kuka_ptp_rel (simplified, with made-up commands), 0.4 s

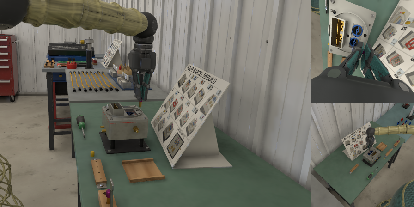R joints 106 17 80 91 -75 -85 -48, 737 109 179, 0 -1 -100, 86 51 -1, 6. Torso joints 587. Base. Camera 1010 -857 413, -21 94 -26, 97 24 6

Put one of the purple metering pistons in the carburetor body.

PTP_REL {A1 -0.26, A2 -0.09, A3 -0.40, A4 0.08, A5 -0.25, A6 0.50, A7 0.09}
GRIP(0.3)
